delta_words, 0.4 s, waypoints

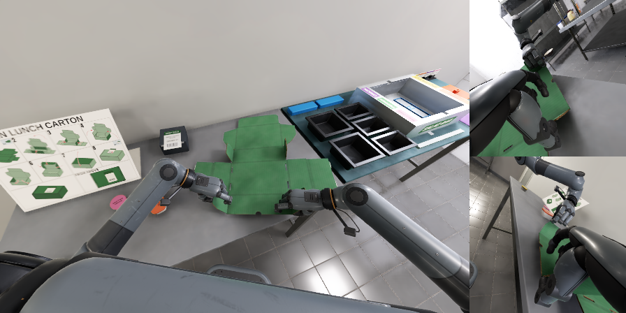R 180 591 216, -31 95 6, -93 -32 18, 28, tips 17 15 108, 27 76 108, 6 44 75, -13 40 66. L -56 588 253, 31 95 -4, -95 31 10, 29, tips 17 -15 108, 27 -76 109, 6 -44 75, -13 -41 67. Base. Head 8 52. Camera 1446, 0 79 61, 100 0 0

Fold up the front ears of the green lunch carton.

R left 57 down 3 away 8 tipaway 1 tipleft 5 close 1t500501500i500500500m500501500r500499500 L right 57 down 6 near 9 tipnear 1 tipright 6 close 1t500499500i500500500m500500500r500501500
